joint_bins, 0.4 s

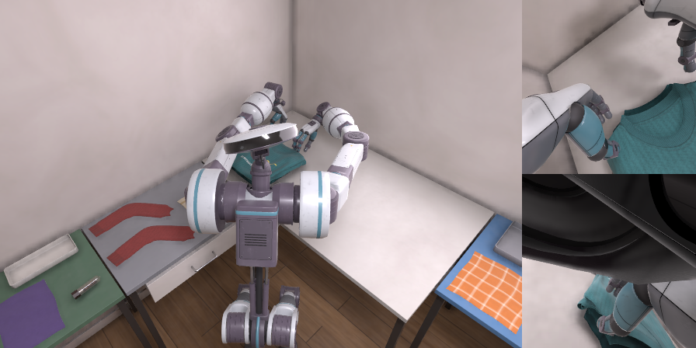R joints 112 25 -92 44 150 -112 -111, 771 -148 87, -40 35 -85, -62 57 53, 56, tips 22 20 153, 30 96 155, 6 96 154. L joints 110 1 -56 34 56 -94 -15, 933 16 87, -39 37 -84, -63 57 54, 51, tips 21 -22 153, 30 -94 154, 6 -94 154. Torso joints 370. Base. Camera -788 -133 1292, 74 10 -66, 9 -99 -5

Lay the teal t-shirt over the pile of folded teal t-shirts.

124 130 130 135 125 134 128 120 128 128 128 128 128 128 128 128 128 120 134 128 140 126 129 132 111 128 128 128 128 128 128 128 128 128 128 128 128 128
